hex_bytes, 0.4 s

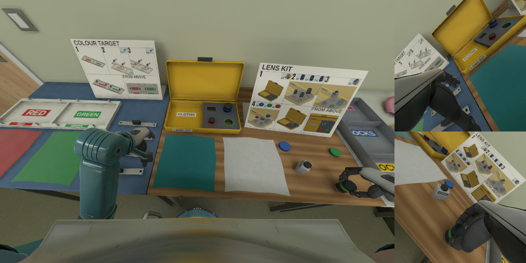R 553 506 114, 0 100 0, -9 0 100, 30, tips 15 24 124, 21 68 125, 4 70 125. L -185 444 231, 0 100 -4, 0 -4 -100, 96, tips 15 12 123, 21 -106 124, 4 -106 125. Base. Head 0 55. Camera 556, 0 82 57, 100 0 0

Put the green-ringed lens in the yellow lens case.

8D98C15648007FD80FD7C80483E7E48027D67F28017F27FE800800800800800800000800800800800800800800800800800800800800800
